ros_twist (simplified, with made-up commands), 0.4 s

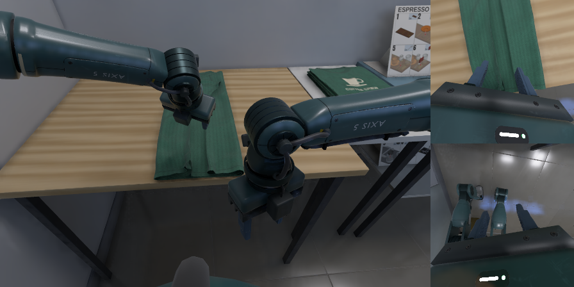R 296 -110 92, -9 -6 -99, 35 -94 2, 59. L 572 9 134, 52 -5 -85, -39 -90 -18, 59. Base. Head -5 42. Camera 112 -8 462, 74 -7 -67, -9 -100 0

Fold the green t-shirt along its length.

right_twist: {linear: {x: 0.074, y: -0.009, z: 0.005}, angular: {x: 0.04, y: -0.32, z: 0.47}}
right_gripper: {position: 0.063}
left_twist: {linear: {x: -0.044, y: 0.069, z: -0.002}, angular: {x: 0.27, y: -0.02, z: -0.31}}
left_gripper: {position: 0.063}
cmd_vel: {linear: {x: 0.000, y: 0.000}, angular: {z: 0.000}}
head: {pan: 0.00, tilt: 0.00}
